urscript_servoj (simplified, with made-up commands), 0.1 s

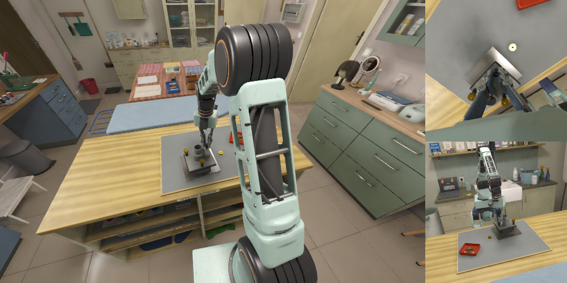R joints -9 30 -2 96 1 54 27, 536 69 122, 0 1 -100, -35 -94 -1, 13. Torso joints 369. Base. Camera 1 122 649, 71 -11 -69, -16 -99 0
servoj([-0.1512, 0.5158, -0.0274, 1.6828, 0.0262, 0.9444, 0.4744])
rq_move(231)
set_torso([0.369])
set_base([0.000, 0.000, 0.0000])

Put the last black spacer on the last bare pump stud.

servoj([-0.1511, 0.5222, -0.0272, 1.6883, 0.0266, 0.9320, 0.4740])
rq_move(241)
